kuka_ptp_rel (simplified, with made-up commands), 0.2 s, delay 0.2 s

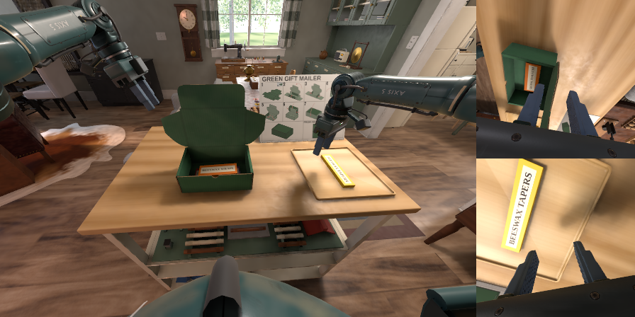R joints 112 45 -119 75 -72 82 -8, 547 -329 953, 0 0 -100, -55 84 0, 51. L joints 115 20 -119 30 -41 98 -80, 617 229 1100, -1 -34 -94, 100 0 -1, 34. Torso joints 344. Base. Camera 114 -5 1282, 77 -5 -64, -6 -100 0

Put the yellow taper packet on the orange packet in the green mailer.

R: PTP_REL {A1 -1.04, A2 0.59, A3 -0.58, A4 -4.27, A5 0.15, A6 0.18, A7 6.98}
R: GRIP(50.6)
L: PTP_REL {A1 -0.01, A2 -0.06, A3 0.01, A4 -0.16, A5 0.01, A6 0.10, A7 -0.05}
